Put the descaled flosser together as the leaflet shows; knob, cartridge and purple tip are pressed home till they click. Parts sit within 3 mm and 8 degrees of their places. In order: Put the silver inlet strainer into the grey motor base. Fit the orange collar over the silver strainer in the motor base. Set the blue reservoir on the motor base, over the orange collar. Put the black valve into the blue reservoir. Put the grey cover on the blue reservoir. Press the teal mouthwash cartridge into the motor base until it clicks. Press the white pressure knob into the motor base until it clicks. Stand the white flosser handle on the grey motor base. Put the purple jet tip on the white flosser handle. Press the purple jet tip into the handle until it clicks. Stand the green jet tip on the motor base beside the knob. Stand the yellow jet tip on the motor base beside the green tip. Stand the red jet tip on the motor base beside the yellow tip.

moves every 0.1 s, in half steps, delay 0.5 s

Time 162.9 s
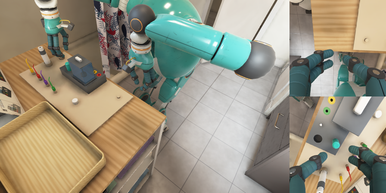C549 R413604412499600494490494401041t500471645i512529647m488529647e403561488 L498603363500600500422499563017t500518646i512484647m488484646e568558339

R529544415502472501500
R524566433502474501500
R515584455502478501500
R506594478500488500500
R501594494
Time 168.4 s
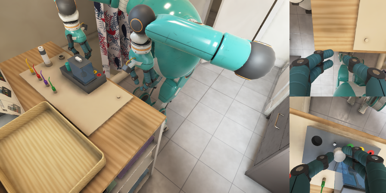C549 R429619420501600500595499468014t500485644i512516646m488517646e401564490 L498603363499600501422499563017t500518646i512484647m488484646e568558339

R491526511499500497500
R497518505
R499512502
R500512500
R500514500
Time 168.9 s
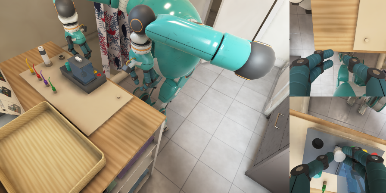C549 R427623422503600500595497468014t500485644i512516646m488517646e400566493 L498603363500600501422499563017t500518646i512484647m488484646e568558339

hold
hold
hold
hold
R500510500
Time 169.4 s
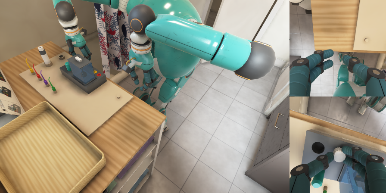C549 R427626423504600499595496468014t500485644i512516646m488517646e399568494 L498603363499600501422499563017t500518646i512484647m488484646e568558339

R498520499t500535478m500466481
R497522501
R499528502
R499536502
R497540501t500537475i500469484m500468484
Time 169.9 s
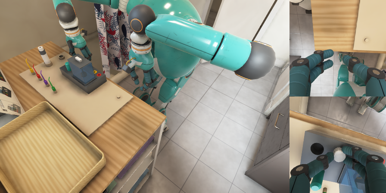C549 R427628423504600500595496468014t500485644i512516646m488517646e399569494 L498603363499600501422499563017t500518646i512484647m488484646e568558339

R497542501
R497534501e499506497
R497518501
R498500499
R498494499
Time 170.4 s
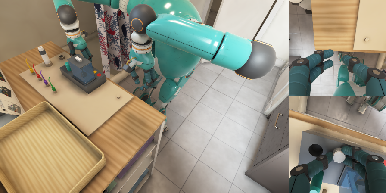C549 R427630423504600498595496468013t500485644i512515645m488516645e399570494 L498603363499600500422499563017t500518646i512484647m488484646e568558339

R500492500
R500492500
R500492500
hold
hold
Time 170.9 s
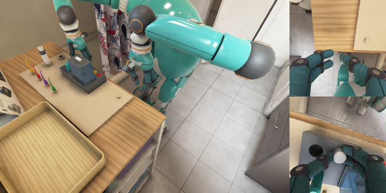C549 R427630423504600500595496468013t500486643i512515646m488517646e399570494 L498604362500600501422499563017t500518646i512484647m488484646e568558339

hold
R500494500t500528484i500475488m500474488
R500492500t500510496i500491497m500490497
Rt500499500i500501500m500501500
Rt500498500i500502500m500502500
R500494500t500498499i500503499m500503499
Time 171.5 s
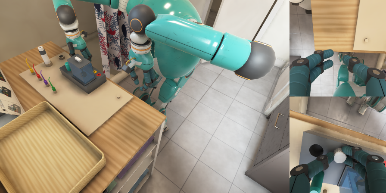C549 R427629423504600500595496468013t500486643i512516646m488518646e399569494 L498603362499600501422499563017t500518646i512484647m488484646e568558339

R500490500t500497499i500503499m500503499
R500474500t500487501i500512500m500511500
R500452500m500510500
R500432500m500507500
R500418500t500495501i500503500
R500406500i500501500e514452499
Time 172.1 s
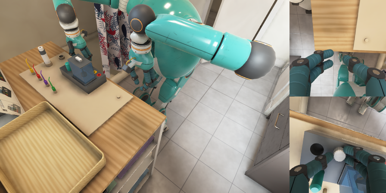C549 R427628423504600499595496468021t500482643i512520646m488521647e399568494 L498603363499600501422499563017t500518646i512484647m488484646e568558339

R495406501
R464430509500506500500
R431460518502514501500
R411488521502518501500
R405506523501518503500
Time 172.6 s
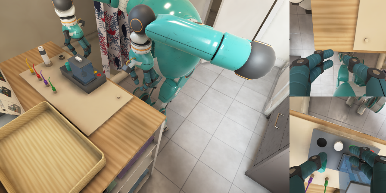C549 R427613423504600499595496468043t500470645i512530646m488530646e401563494 L498603363499600501422499563017t500518646i512484647m488484646e568558339

R402516524501516503500
R404520525501516503500e495510527
R405524523501518503500
R406526521501518503500
R411534521501516503500
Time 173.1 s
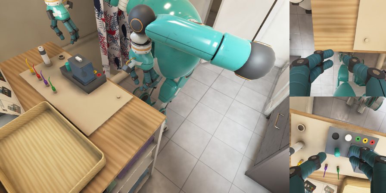C549 R414598425503600500592497460045t500469645i512530646m488531646e402557498 L498603363499600501422499563017t500518646i512484647m488484646e568558339

R419536519501516503500
R442536515501512503500
R467532508499508502500
R484518504
hold
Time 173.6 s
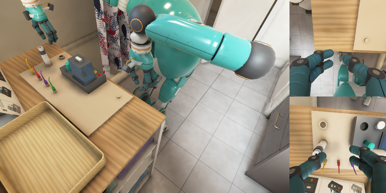C549 R388603432502600500584498446045t500469645i512530646m488531646e401561504 L498603363499600501422499563017t500518646i512484647m488484646e568558339

hold
hold
hold
R500522500t500504500i500496500m500496500
R500544500502502501500t500505500i500495500m500495500e498510503
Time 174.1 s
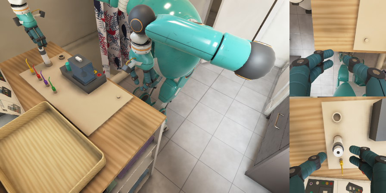C549 R374611435501600499578499438045t500469645i512530646m488531646e399565505 L498603363499600501422499563017t500518646i512484647m488484646e568558339

R498548499
R499538497t500504499i500497499
R501524498t500514496i500489498m500489498
R500508500t500504499i500497499m500497499
Rt500497501i500501501m500501500
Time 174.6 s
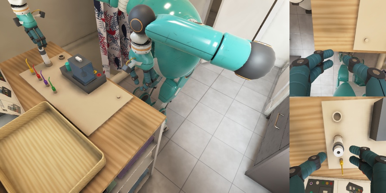C549 R374613435500600499578499438044t500469645i512530646m488530646e399566505 L498603363499600501422499563017t500518646i512484647m488484646e568558339

Rt500492502i500505501m500504501
Rt500495502
R500500500t500501501i500498501m500499501
Rt500510500i500490500m500490500
Rt500504499i500497500m500497500
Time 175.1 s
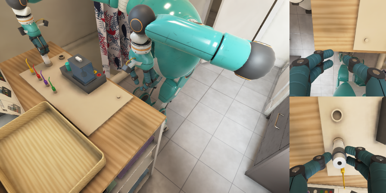C549 R374622435500600500578500437024t500480644i512521645m488522645e399569506 L498603363499600501422499563017t500518646i512484647m488484646e568558339

Rt500502500i500498500m500498500
Rt500502499i500498499m500498499
Rt500509497i500493498m500493498
Rt500515495i500489497m500488497
Rt500516494i500487496m500487496
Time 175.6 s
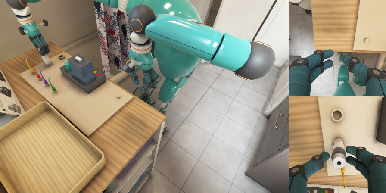C549 R374622435500600500578500437024t500479646i512520647m488520647e399569506 L498603363499600501422499563017t500518646i512484647m488484646e568558339

R500498500i500488496
R500480500
R500456500
R508436498
R521426496
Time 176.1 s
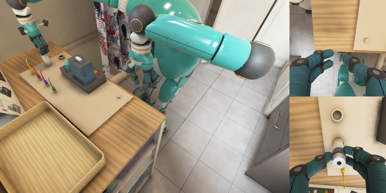C549 R374622435500600500578500437020t500482645i512518646m488519646e399569506 L498603362499600501422499563017t500518646i512484647m488484646e568558339

R550438490
R579466484e506478501
R595488482e504484500
R599496482e504486500
R595504482e503490490
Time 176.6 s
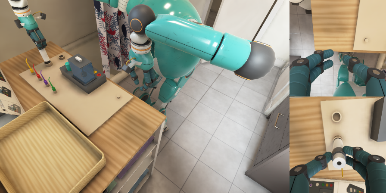C549 R376609434500600500578500437019t500482645i512517646m488518646e400564505 L498603363500600501422499563017t500518646i512484647m488484646e568558339

R587510482e501498487
R569516485e501498487
R547520491
R524518495499498497500
hold
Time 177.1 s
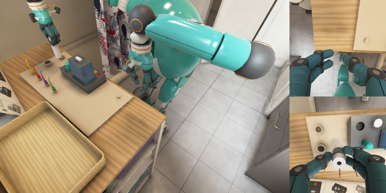C549 R397605430500600500578500437019t500482645i512517646m488518646e401560505 L498603363500600501422499563017t500518646i512484647m488484646e568558339

R500500500
hold
hold
R511500502
R524500503
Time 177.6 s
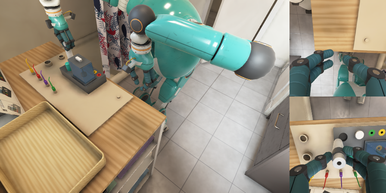C549 R411609428501600500578500438019t500482645i512517646m488518646e401560502 L498603363500600501422499563017t500518646i512484647m488484646e568558339

R527500502498500499500
R521500501
R511502502
R504504500
R500508500
R500512500
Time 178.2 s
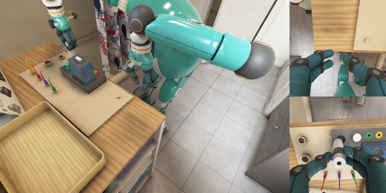C549 R414609428501600500578499438019t500482645i512517646m488518646e401560502 L498603363499600501422499563017t500518646i512484647m488484646e568558339

R500516500
R500518500
R500518500
R500518500
R500516500
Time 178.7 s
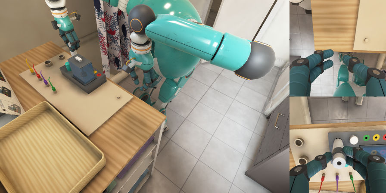C549 R417611428501600499578499438019t500482645i512517646m488518646e401561502 L498603362499600501422499563017t500518646i512484647m488484646e568558339

R500512500
hold
hold
Rt500512496i500490497m500489497
R500498500t500505499i500496499m500495499
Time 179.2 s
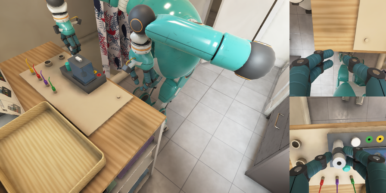C549 R417615428501600499578499438019t500482645i512517646m488518646e400563502 L498603363499600501422499563017t500518646i512484647m488484646e568558339

Rt500499500i500501500m500501500
Rt500498500i500502500m500502500
R500496500t500497500i500503500m500503500
R500492500t500497500i500504500m500504500
R500480500t500495500i500506500m500505500
R500468500
R500462500t500497500m500503500
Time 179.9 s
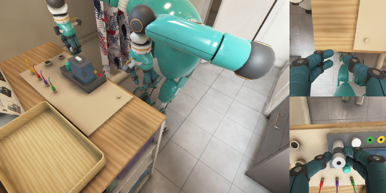C549 R417616428501600499578499438023t500480645i512519646m488520647e400563502 L498603363499600501422499563017t500518646i512484647m488484646e568558339

R500464500t500498500
R500476500
hold
hold
hold
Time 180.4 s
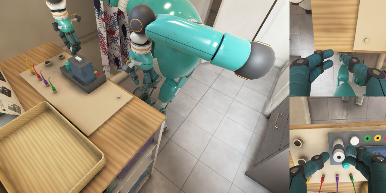C549 R417611428501600499578498438033t500474645i512525646m488525647e400562502 L498603363499600501422499563017t500518646i512484647m488484646e568558339

hold
R494482494500504500500t500504500i500496500m500495500
R486468485500508500500t500505500i500495500m500494500e506484485
R469478466500516500500e507488469
R452498448500524500500t500505500i500495500m500495500e506496455
R440514437500528500500t500503499i500498499m500497499
R438522433500530500500t500508498i500494499m500493498
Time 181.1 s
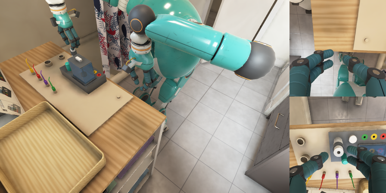C549 R416607428501600500578499438035t500473645i512526647m488526647e401559501 L498603363499600501422499563017t500518646i512484647m488484646e568558339

R437530430502530501500t500502499i500498499m500497499
R439532431501530503500t500507498i500494499m500494499
R439540434501530503500t500498501i500501501m500502501
R443548439499530502500m500503501
R459566455499524502500t500496502e516530454
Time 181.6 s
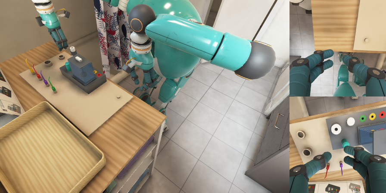C549 R407604418502600499567498426022t500480645i512520646m488519647e403558492 L498603362499600500422499563017t500518646i512484647m488484646e568558339

R478578475499514502500
R492568490499506502500
R497548498
R500526500
R500510500
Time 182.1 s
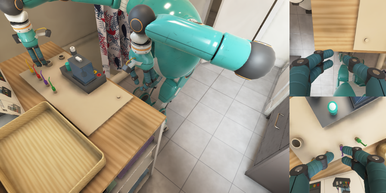C549 R389615398502600500541499409017t500482645i512517646m488517646e408567469 L498603362500600500422499563017t500518646i512484647m488484646e568558339

hold
hold
R500516500
R500530500
R501534498500502500500
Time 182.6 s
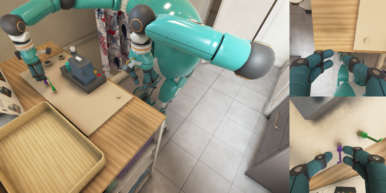C549 R387629396501600500537500407020t500481646i512518647m488518646e407572469 L498603363499600501422499563017t500518646i512484647m488484646e568558339

R501528498
R500516500
hold
hold
Rt500504500i500496500m500496500
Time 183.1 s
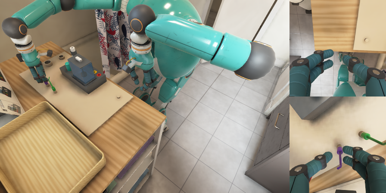C549 R387633396501600500537499407020t500481646i512518647m488518646e406575469 L498603363499600501422499563017t500518646i512484647m488484646e568558339

Rt500505500i500495500
Rt500505500i500495500m500495500
Rt500505500i500495500m500495500
Rt500505500i500495500m500495500
Rt500505500i500495500m500495500
Rt500501500i500495500m500495500
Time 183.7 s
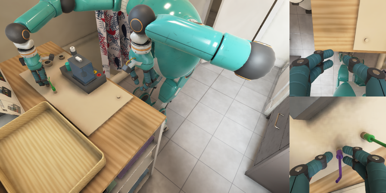C549 R387636396501600500536499407016t500483646i512516647m488516646e406576469 L498603363499600501422499563017t500518646i512484647m488484646e568558339

Ri500494500m500500499
Rt500504499i500498499m500498499
Rt500508497i500497498m500496498
R500498500t500509496m500494498
R500474500t500507497m500495498
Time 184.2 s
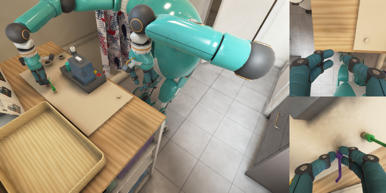C549 R387636396501600500536499407004t500489646i512510647m488511647e406576469 L498603363499600501422499563017t500518646i512484647m488484646e568558339

R502448504i500496498
R517428519500498500500t500505498m500494498e496458523
R533420534e491448546
R547422551500498500500
R558430560t500506498i500495498
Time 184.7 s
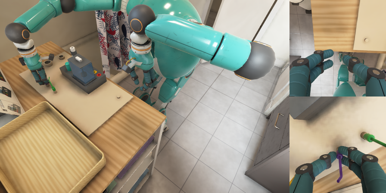C549 R387635396501600500536500407002t500490645i512509647m488511647e406576469 L498603363500600501422499563017t500518646i512484647m488484646e568558339

R562436567501496498500t500507497
R564440568i500494498m500493498
R562446567501498498500e498464562
R562456564501498498500m500493497
R551476551501498498500i500495498
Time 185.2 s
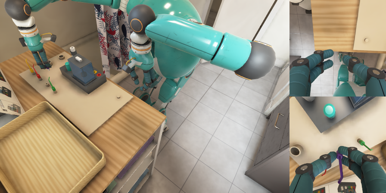C549 R397614406500600499537499407002t500490646i512509647m488510647e404563481 L498603363499600501422499563017t500518646i512484647m488484646e568558339

R535494535
R518502517
hold
R500502500
hold
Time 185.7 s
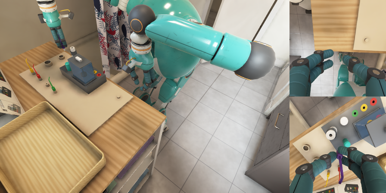C549 R413601424500600499540499408002t500490645i512508647m488510647e403556498 L498603363499600501422499563017t500518646i512484647m488484646e568558339

hold
R500500500
R502500504500496500500
R506500510497494501500
R506502513496494500500
R505502512497494498500
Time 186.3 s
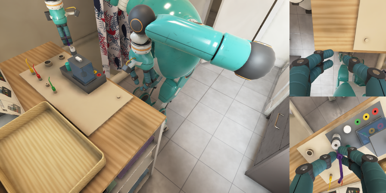C549 R415602426501600500540500408002t500490645i512508647m488510647e403556499 L498603363499600501422499563017t500518646i512484647m488484646e568558339

R502502508498496499500
R501504503
R500510500
R500514500
R500512500
hold
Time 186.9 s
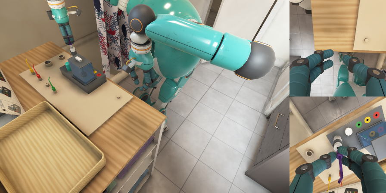C549 R416602428502600498544497410002t500490645i512508647m488510647e402556503 L498603363499600501422499563017t500518646i512484647m488484646e568558339

hold
R500508500
R500514500
R500518500
R500520500
